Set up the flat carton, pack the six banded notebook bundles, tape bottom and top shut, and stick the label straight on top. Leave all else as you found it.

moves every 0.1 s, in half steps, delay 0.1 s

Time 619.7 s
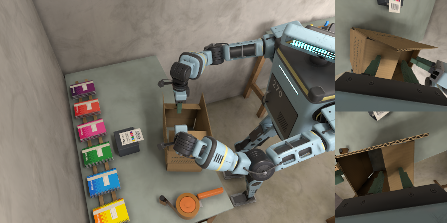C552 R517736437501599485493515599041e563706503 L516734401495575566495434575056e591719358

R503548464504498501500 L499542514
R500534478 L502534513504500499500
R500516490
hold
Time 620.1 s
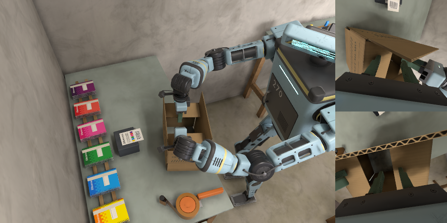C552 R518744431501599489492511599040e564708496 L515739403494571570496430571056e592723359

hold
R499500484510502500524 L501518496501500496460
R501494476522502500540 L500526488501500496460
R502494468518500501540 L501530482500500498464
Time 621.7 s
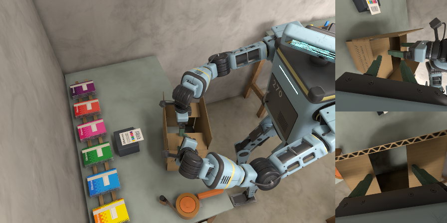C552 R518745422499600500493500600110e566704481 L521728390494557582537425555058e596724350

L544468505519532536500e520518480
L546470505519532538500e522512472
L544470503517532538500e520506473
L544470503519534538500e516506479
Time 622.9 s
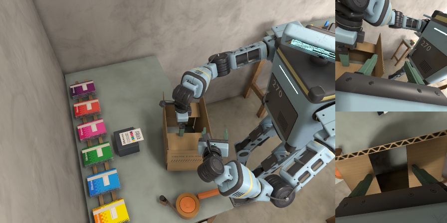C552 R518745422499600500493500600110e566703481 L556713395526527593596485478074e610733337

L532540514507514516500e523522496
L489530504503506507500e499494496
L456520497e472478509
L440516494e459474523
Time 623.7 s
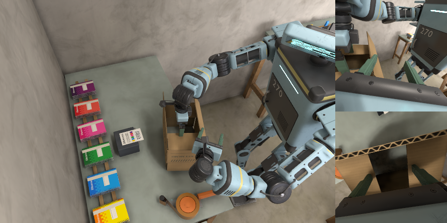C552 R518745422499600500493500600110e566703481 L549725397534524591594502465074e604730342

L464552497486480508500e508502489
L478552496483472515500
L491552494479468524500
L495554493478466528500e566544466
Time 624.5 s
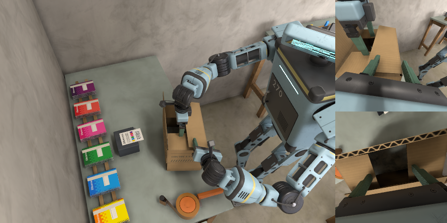C552 R519745422499600500493500600110e567703481 L543740397484543589595530502059e624741331

hold
hold
hold
hold
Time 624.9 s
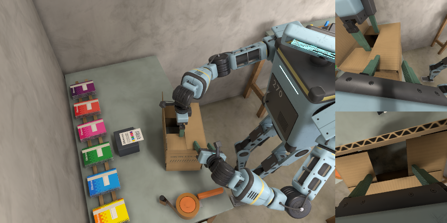C552 R518746422499600500493500600110e566704481 L543745396476545586593536507061e627744331

hold
hold
R494458499498498508460e491478517
R492414498496494520500e486462530
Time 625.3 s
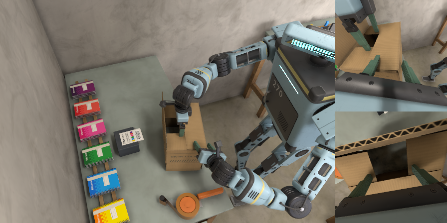C552 R519745422499600500493500600110e566704481 L543745396476545586593537507061e627743331

R487390495495492527500
R478396490492492531500
R454422473492490539500
R432450454491486547500
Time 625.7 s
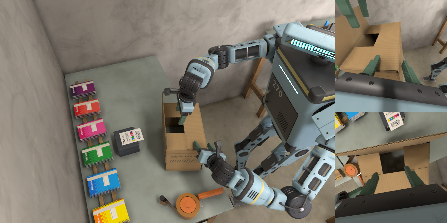C552 R515722420477597494487502599070e564693486 L543745396476545586593537507061e627743331

R420470441490484551500
R414484438490484553500
R419496443490486551500
R428510451491488545500
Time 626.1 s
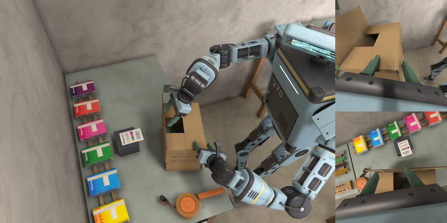C552 R498716408444581484475502597070e565693481 L543745396476545586593537507061e627743331

R449530470493490533500e500526500
R472544486493492523500e497532518
R508530500494496519500
R540506504495496517500
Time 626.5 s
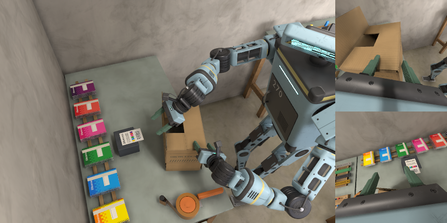C552 R490722403428566477469500595070e565698484 L543745396476545586593537507061e627743331

R556502505496494511500
R558506505497490507500
R556512505497488506500
R556518503497488506500e496520540
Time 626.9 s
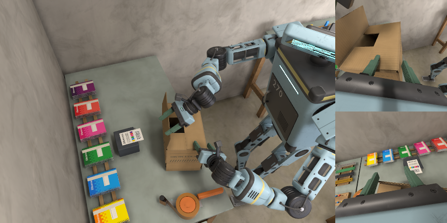C552 R502722403424558471464500593070e563704494 L543745396476545586593537507060e628743331

R555524503497488507500
R552532504496486509500
R548536505496486511500
R546540505493488513500
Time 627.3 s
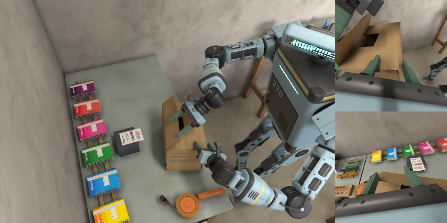C552 R513727404422551463457500590070e564710502 L543745396476545586593537507060e628744330

R541546508493488513500
R532550514493488513500e512538541
R527552518494490511500
R521552516494494509500
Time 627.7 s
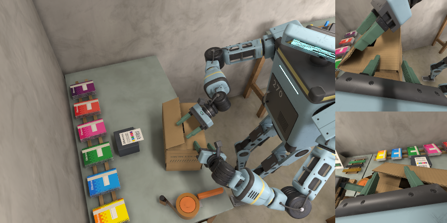C552 R520734406421541454450500586070e565717508 L543745396476545586593537507061e627743331

R512544511495498505500
R499530504
R494522501500500498500
R492520498
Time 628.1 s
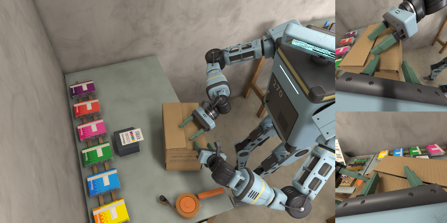C552 R524741408420535450447500585070e568723512 L543745396476545586593537507061e628743331

hold
R494518501
hold
hold
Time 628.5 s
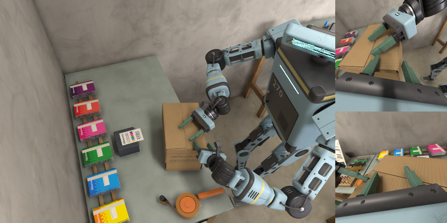C552 R523742408420534450447501585070e569724512 L543745396476545586593537507061e627743331

L501504476
L502490449
L502478429
L503472433499496496496
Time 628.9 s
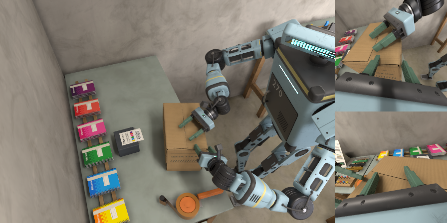C552 R523742408420533449447501585070e569724512 L544743390477546585593535506061e628742329

L509496445502476492500
L513524456505452487500
L516540460505440485500
L516540458505440485500
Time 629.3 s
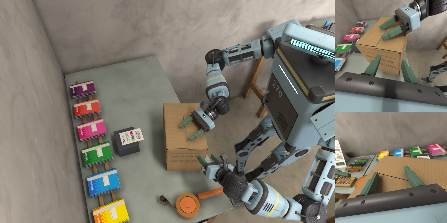C552 R523742408420534449447501585070e569724512 L546745378457548577590527534056e643741320

L517542456505440485500
L516542458505440485500
L519542457505440485500
L521542457507442485500
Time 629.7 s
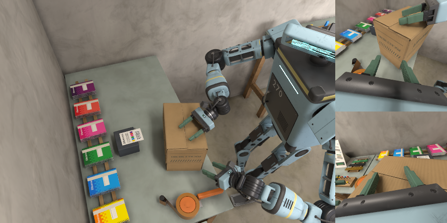C552 R523742408421534449447501584070e569724512 L550754368433552553568515571056e659741316

L520542459507442485500
L518544461505440483500
L513548466505440483500
L509554473505438485500e513576580
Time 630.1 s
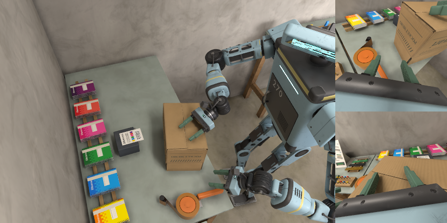C552 R523742408421534449447501584070e569724512 L554762361423558528538507592056e667745320

L504560480505438485500e500582596
L501562486505440483500
L502564490503440482500
L502560492503442484500
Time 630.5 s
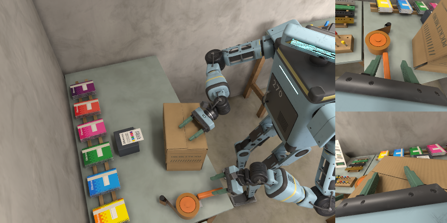C552 R523742408420534450447501585070e568724512 L555775357425566495494500600056e668761338

L501538496502464490500
hold
hold
hold
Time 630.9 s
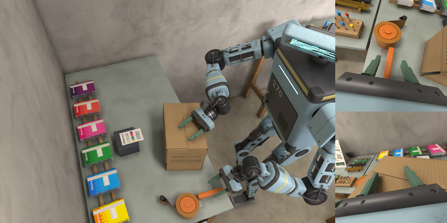C552 R523742408420534450447500585070e568724512 L556781356432570481473500596056e665767351

hold
hold
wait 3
L477524493500498498500
L460546488500498498488
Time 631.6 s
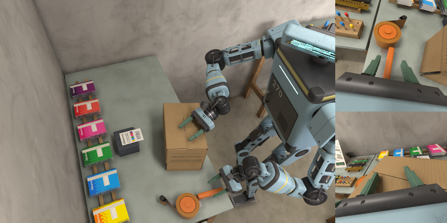C552 R523742408420534450447501585070e568724512 L555781356432570481473500596056e663768351

L456550485500498500500
L464544487
L475536491500498500500
L483528495
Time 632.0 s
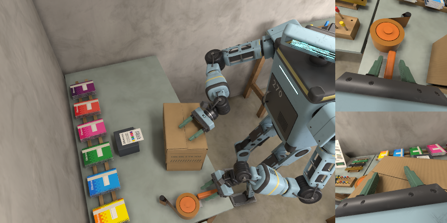C552 R523742408420534450447501585070e568724512 L547792353432571480471500596044e658768353

L486526497
L486524497500500500460
L492514498500500500460
L496504499500500500460
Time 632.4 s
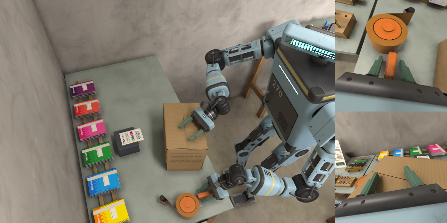C552 R523742408420534450447501585070e568724512 L544796352432571479471500596035e657768354

L498502500500500500472
hold
hold
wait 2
L502456498496504499500
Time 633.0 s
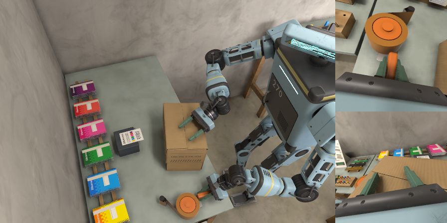C552 R523742408420534450447501585070e568724512 L544796352432571480471499596022e657768354

L504408499494506499500
L498378498494508501500
L502380500494508501500e468478463
L498378502491510502500
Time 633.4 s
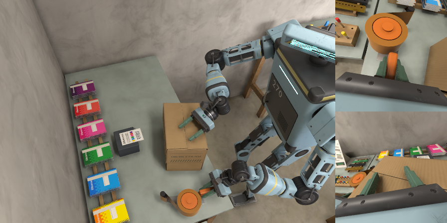C552 R523742408420534450447501585070e568724512 L545779352433572481475503597022e652765348

L491380506489512502500
L479384512487518502500
L468388520484522501500
L456394526480528500500
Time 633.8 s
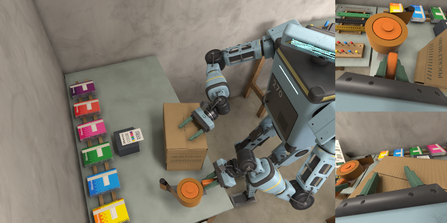C552 R523742408420534450447501585070e568724512 L543754354432571483487510599022e638758342

L449400531478530500500
L444406534476532499500
L442408537476534499500
L442406537476534499500
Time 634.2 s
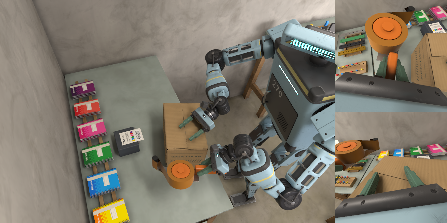C552 R523742408420534450447501585070e568724512 L534736360430571487507525597022e623749341

L442406537475534501500
L443408540475536501500
L446412547471538501500
L457428555469542504500
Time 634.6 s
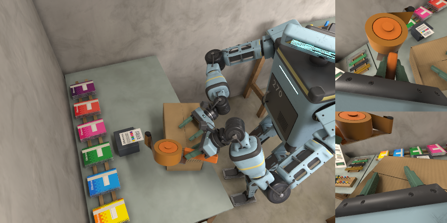C552 R523742408420534450447501585070e568724512 L520714370429570493536543583022e602728344

L466442561466546506500
L476458562466546506500
L481468564466544508500
L483474566466544508500
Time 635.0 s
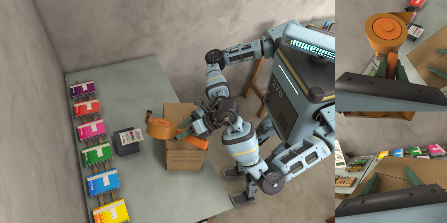C552 R523742408420534450447501585070e568724512 L514703383427568500558562553022e595718347

L485474566466546508500
L485474566466546508500
L487476565466546506500
L487474567466546508500
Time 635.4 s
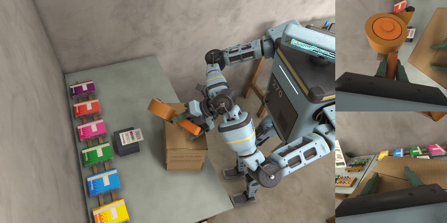C552 R523742408420534450447501585070e568724512 L511698398426566508567573512022e591710351

L489476567468546508500
L496482571467544510500
L504484574467542512500
L511490582467542514500
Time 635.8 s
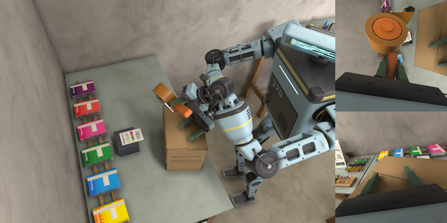C552 R523742408420534450447501585070e568724512 L510694413426566515560574470022e587703356

L516494585467544514500
L520496587466544516500
L520496587468544516500
L520496587468544516500
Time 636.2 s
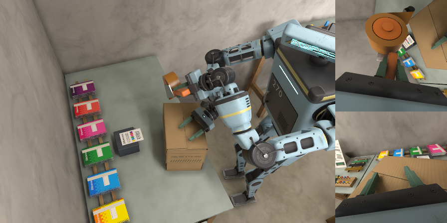C552 R523742408420534450447501585070e568724512 L513693431426563522536566434022e585699362

L520500585467542514500
L516516583464534509500
L510536575462522505500
L501554567463512501500
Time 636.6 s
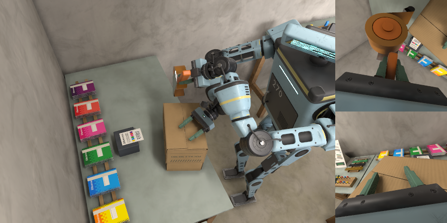C552 R523742408420534450447501585070e568724512 L517694447427563527512550414022e583695369

L497558555465504499500
L498538530480500500500
L500512510
hold
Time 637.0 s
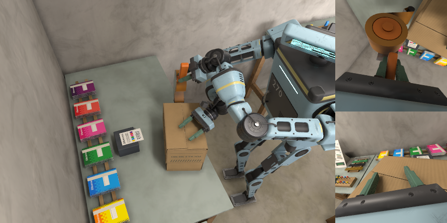C552 R523742408420534450447501585070e568724512 L517705459428568514507527404022e582692383

hold
hold
hold
L504520511486502499500
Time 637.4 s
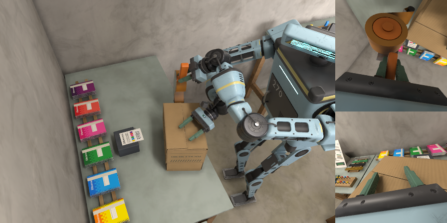C552 R523742408420534449447501585070e568724512 L517705459428568514507527404022e582692383

L509536518474502497500
L507526507482500499500
L502506488494500501500
L500500482
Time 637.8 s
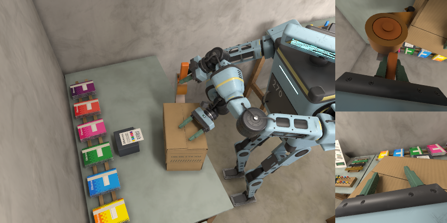C552 R523742408420534450447501585070e568724512 L519710462429570506506515401022e582692388

hold
hold
hold
L498484491496498499500
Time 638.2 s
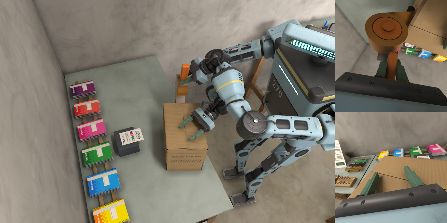C552 R523742408420534450447501585070e568724512 L519710460429569508505517402022e582693385

L499468485500498500500
L500462480504498501500
L499466475506498501500
L499474473508500502500
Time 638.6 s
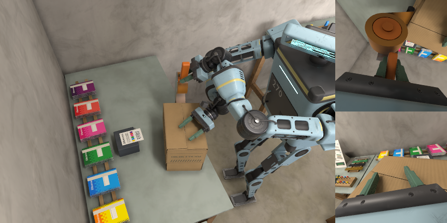C552 R523742408420534449447501585070e568724512 L519704458428569510506521402022e582691382

L499482473510500502500
L499490473510498500500
L499490473510498500500
L499490473510500500500
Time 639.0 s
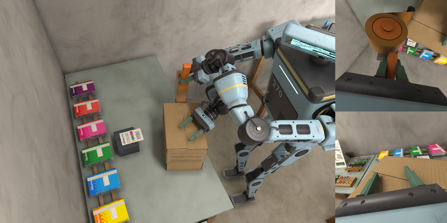C552 R523742408420534449447501584070e568724512 L519701454428567517506529405022e582692377

L501492474510500500500
L501494476510498502500
L500496478510498502500
L498498477510500500500
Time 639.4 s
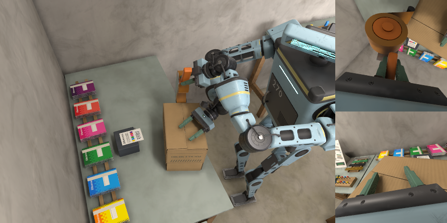C552 R523742408421534449447501584070e568724512 L519699449427565523506538408022e583695369

L501498476510500500500
L501500474510500500500
L501506472508500500500
L499510471506500501500
